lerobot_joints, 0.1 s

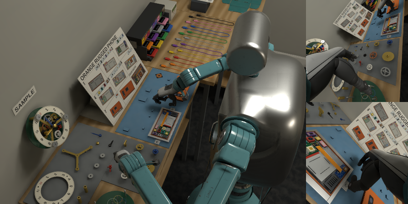R joints 27 41 -49 124 14 -78 52, 426 -170 30, 0 0 -100, 99 11 0, 23, tips 16 21 107, 17 73 108, 7 44 74. L joints 22 73 -20 123 76 -59 -3, 422 302 149, 0 0 -100, -77 64 0, 96, tips 15 12 123, 21 -106 124, 4 -106 125. Torso joints 317. Base. Camera 88 891 1253, 24 -64 -73, -94 -34 -1
{"right_j1.pos": 26.7, "right_j2.pos": 41.2, "right_j3.pos": -48.7, "right_j4.pos": 123.8, "right_j5.pos": 13.7, "right_j6.pos": -77.9, "right_j7.pos": 52.2, "right_grip.pos": 24, "right_thumb_x.pos": 16.3, "right_thumb_y.pos": 20.6, "right_thumb_z.pos": 106.9, "right_index_x.pos": 16.7, "right_index_y.pos": 73.3, "right_index_z.pos": 107.9, "right_middle_x.pos": 6.6, "right_middle_y.pos": 43.5, "right_middle_z.pos": 73.8, "left_j1.pos": 22.1, "left_j2.pos": 73.0, "left_j3.pos": -19.7, "left_j4.pos": 122.8, "left_j5.pos": 76.2, "left_j6.pos": -59.0, "left_j7.pos": -3.1, "left_grip.pos": 100, "left_thumb_x.pos": 15.2, "left_thumb_y.pos": 12.0, "left_thumb_z.pos": 123.1, "left_index_x.pos": 21.2, "left_index_y.pos": -105.7, "left_index_z.pos": 124.2, "left_middle_x.pos": 4.1, "left_middle_y.pos": -106.2, "left_middle_z.pos": 125.3, "t1.pos": 317.5, "forward.pos": 0.0, "left.pos": 0.0, "turn_left.pos": 0.0}

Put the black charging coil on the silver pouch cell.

{"right_j1.pos": 27.8, "right_j2.pos": 49.4, "right_j3.pos": -45.4, "right_j4.pos": 119.5, "right_j5.pos": 24.5, "right_j6.pos": -66.4, "right_j7.pos": 43.6, "right_grip.pos": 24, "right_thumb_x.pos": 16.2, "right_thumb_y.pos": 20.4, "right_thumb_z.pos": 106.9, "right_index_x.pos": 15.9, "right_index_y.pos": 73.1, "right_index_z.pos": 107.8, "right_middle_x.pos": 6.6, "right_middle_y.pos": 43.5, "right_middle_z.pos": 74.0, "left_j1.pos": 22.1, "left_j2.pos": 73.0, "left_j3.pos": -19.7, "left_j4.pos": 122.8, "left_j5.pos": 76.2, "left_j6.pos": -59.0, "left_j7.pos": -3.1, "left_grip.pos": 100, "left_thumb_x.pos": 15.2, "left_thumb_y.pos": 12.0, "left_thumb_z.pos": 123.1, "left_index_x.pos": 21.2, "left_index_y.pos": -105.7, "left_index_z.pos": 124.2, "left_middle_x.pos": 4.1, "left_middle_y.pos": -106.2, "left_middle_z.pos": 125.3, "t1.pos": 317.5, "forward.pos": -0.1, "left.pos": 0.0, "turn_left.pos": 0.0}
